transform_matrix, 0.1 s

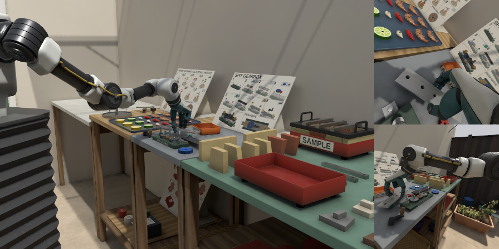R 679 -358 38, -1 0 -100, 99 -13 -1, 39, tips 15 19 124, 24 73 125, 7 73 125, -10 43 56, -22 42 51. Base. Camera -785 -1014 386, 90 38 -20, 38 -92 -1
matrix: 0.134 0.991 -0.007 0.679 0.991 -0.134 0.001 -0.358 0.001 -0.007 -1.000 0.038; gripper: 0.039; thumb: 0.015 0.019 0.124; index: 0.024 0.073 0.125; middle: 0.007 0.073 0.125; ring: -0.010 0.043 0.056; little: -0.022 0.042 0.051
base: 0.000 0.000 0.000

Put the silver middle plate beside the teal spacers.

matrix: 0.128 0.992 0.003 0.680 0.992 -0.128 -0.001 -0.359 -0.001 0.003 -1.000 0.023; gripper: 0.024; thumb: 0.017 0.036 0.121; index: 0.023 0.064 0.123; middle: 0.006 0.064 0.123; little: -0.021 0.041 0.052
